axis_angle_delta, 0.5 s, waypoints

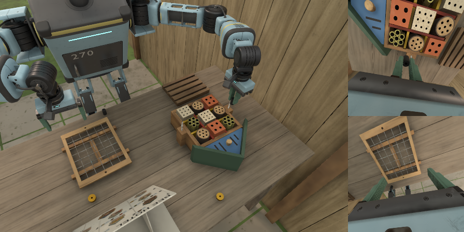R 437 -182 1000, 0 0 -100, 0 -100 0, 110. L 580 441 983, 0 1 -100, -100 -9 0, 16. Base. Camera 1045 -68 1651, -56 29 -77, 43 90 2

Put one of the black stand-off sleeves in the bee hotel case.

right position: 0.0 0.0 0.0
left position: -1.9 1.3 -0.1; rotation: -0.99 0.05 -0.09 0.4; gripper: 1.1
base: 0.0 0.0 0.0
